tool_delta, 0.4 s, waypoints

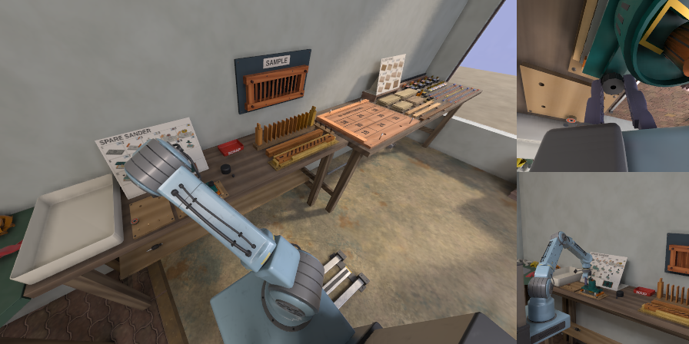R -354 615 500, 0 100 0, 93 0 -36, 24. Base. Camera 686, 0 70 72, 100 0 0

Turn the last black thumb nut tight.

R509506501499500610494 B500500500
